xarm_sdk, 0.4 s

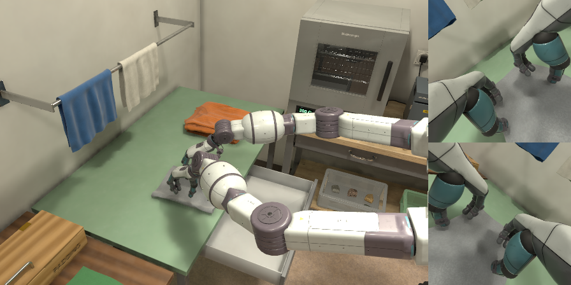R 1006 -146 860, 2 1 -100, 96 29 2, 45, tips 21 26 154, 30 91 154, 6 90 154. L 987 1 860, 2 0 -100, -100 7 -2, 44, tips 22 -26 153, 30 -90 155, 6 -91 154. Base. Camera 372 1008 1938, 35 -74 -57, -90 -44 1
right.set_servo_cartesian([1006.1, -145.8, 859.7, 178.7, 0.0, 106.6])
right.set_gripper_position(318)
right.move_thumb(21.0, 25.6, 153.5)
right.move_index(30.2, 90.6, 154.1)
right.move_middle(5.8, 90.4, 154.3)
left.set_servo_cartesian([987.0, 1.2, 860.4, -179.1, -0.2, -94.1])
left.set_gripper_position(316)
left.move_thumb(21.5, -25.8, 153.1)
left.move_index(29.8, -90.5, 154.6)
left.move_middle(5.8, -90.6, 154.4)
base.move(0.0, 0.0, 0.0)

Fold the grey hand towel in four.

right.set_servo_cartesian([1004.7, -146.6, 837.5, 178.8, 0.0, 105.8])
right.set_gripper_position(321)
right.move_thumb(20.9, 25.7, 153.5)
right.move_middle(5.8, 90.5, 154.4)
left.set_servo_cartesian([988.6, 1.0, 837.9, -179.2, -0.2, -94.9])
left.set_gripper_position(318)
left.move_thumb(21.6, -25.6, 153.1)
left.move_index(30.0, -90.2, 154.6)
left.move_middle(5.9, -89.8, 154.8)
